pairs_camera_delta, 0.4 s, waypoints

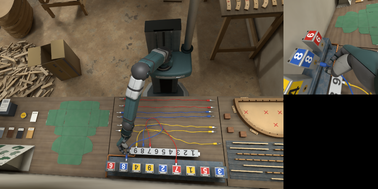R -103 397 1201, 38 89 25, -80 19 56, 5, tips 17 33 123, 16 61 125, 7 45 63. Base. Camera 1388, -14 -37 -92

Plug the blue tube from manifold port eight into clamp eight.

position x=+0 y=-1 z=+1 rotation rx=-0.3 ry=+0.2 rz=+0.2 grip=+5 thumb thumb_x=-1 thumb_y=-4 thumb_z=+1 index index_x=-1 index_y=+3 index_z=+1 middle middle_x=-1 middle_y=-1 middle_z=+7 | base forward=+0 left=+0 turn_left=+0.0
